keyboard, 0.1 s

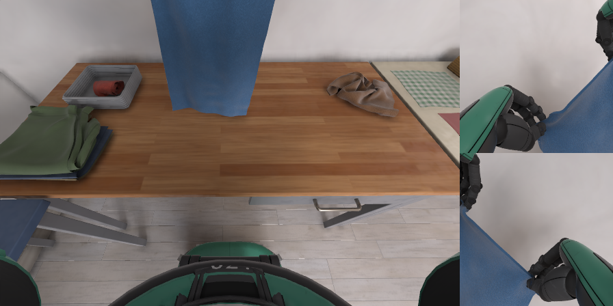R 72 -27 465, -17 85 50, -29 -53 80, 0, tips 16 41 125, 23 52 126, 5 50 124, -13 47 122, -27 49 109. L -134 -34 464, 18 85 50, -28 53 -80, 0, tips 19 -44 122, 25 -59 126, 4 -56 125, -13 -51 122, -27 -53 109. Base. Head 0 49. Camera 1267, 0 84 55, 100 0 0

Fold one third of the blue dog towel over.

-
